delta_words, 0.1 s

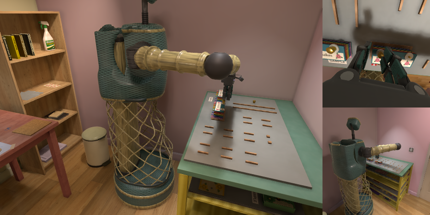R 445 507 1245, 0 100 0, -48 0 -88, 36. Base. Camera 632, 0 43 90, 100 0 0

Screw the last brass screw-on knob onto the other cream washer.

R right 41 up 6 away 22 ccw 14 B500500500
